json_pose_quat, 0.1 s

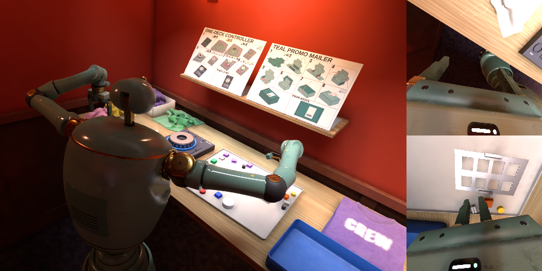R 443 -571 76, 0 1 -100, 100 4 0, 20. L 366 399 199, 0 1 -100, 0 -100 -1, 110. Base. Camera -570 -565 826, 81 32 -49, 42 -90 11
{"right": {"position": [0.443, -0.571, 0.076], "rotation": [0.004, -0.694, -0.720, -0.004], "gripper": 0.020}, "left": {"position": [0.366, 0.399, 0.199], "rotation": [0.003, -1.000, -0.001, 0.001], "gripper": 0.110}, "base": [0.000, 0.000, 0.000]}

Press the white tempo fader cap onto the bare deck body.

{"right": {"position": [0.435, -0.612, 0.072], "rotation": [0.000, -0.691, -0.723, 0.001]}}
